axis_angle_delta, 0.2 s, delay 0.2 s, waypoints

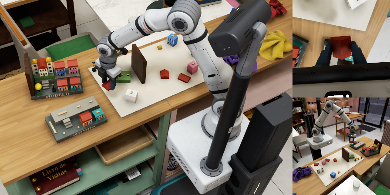R 460 318 151, 0 0 -100, -96 -29 0, 42. Base. Camera -591 812 1437, 54 -36 -76, -50 -86 5

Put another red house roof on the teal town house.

position: -4.5 7.1 -4.1; rotation: 0.02 0.00 -1.00 13.8; gripper: 3.2
base: 0.0 0.0 0.0
